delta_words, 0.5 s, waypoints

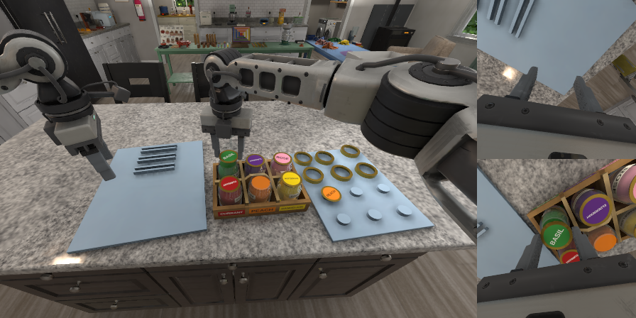R -26 310 369, 0 100 0, 99 0 -16, 51. L -287 273 288, 0 100 0, 52 0 -85, 62. Base. Head 9 42. Camera 427, 0 67 75, 100 0 0

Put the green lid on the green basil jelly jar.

R left 3 down 2 away 1 tipaway 0 close 6 L right 0 B500500500 E501500
